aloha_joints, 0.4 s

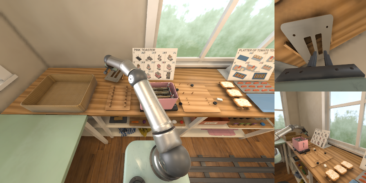R joints -21 65 28 44 -47 47 -106, 770 389 906, 54 11 -83, 29 90 31, 23. Torso joints 474. Base. Camera 9 150 1481, 64 0 -77, 0 -100 0
[-0.367, 1.137, 0.482, 0.774, -0.827, 0.820, -1.847, 0.21, 0.474, 0.000, 0.000, 0.000]

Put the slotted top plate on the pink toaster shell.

[-0.366, 1.128, 0.468, 0.814, -0.837, 0.800, -1.823, 0.21, 0.474, 0.000, 0.000, 0.000]
